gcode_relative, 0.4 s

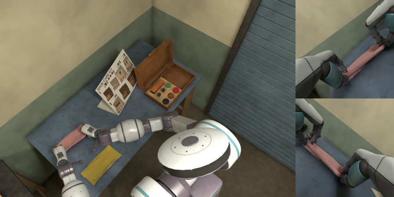R 755 147 30, 42 2 -91, 89 20 42, 0, tips 21 45 154, 31 61 155, 7 61 153. L 751 360 30, 42 0 -91, -89 18 -42, 0, tips 24 -54 151, 31 -72 155, 6 -65 152. Base. Camera -43 298 1608, 37 -36 -85, -70 -71 0

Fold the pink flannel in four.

T1 G91 G1 X-18.4 Y0.1 Z-1.3
T2 G91 G1 X-22.2 Y0.2 Z-1.2
